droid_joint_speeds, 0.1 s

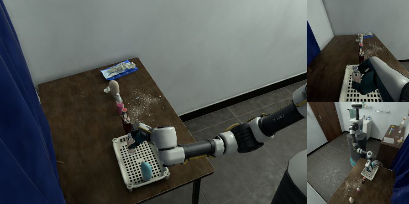R joints 22 24 82 -24 -80 119, 531 -531 98, 58 -21 -79, -34 -94 0, 23, tips 15 27 124, 21 65 126, 4 65 125, -12 59 122, -28 61 109. Torso joints 309. Camera 685 189 989, -25 -69 -68, -92 38 -5

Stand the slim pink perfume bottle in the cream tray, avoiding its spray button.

[-0.02, -0.06, -0.12, -0.08, 0.11, 0.07, 0.92, 0.000, 0.000, 0.000, 0.000, 0.000, 0.000, 0.000, 0.000, 0.000, 0.000, 0.000, 0.000, 0.000, 0.000, 0.000, 0.000]
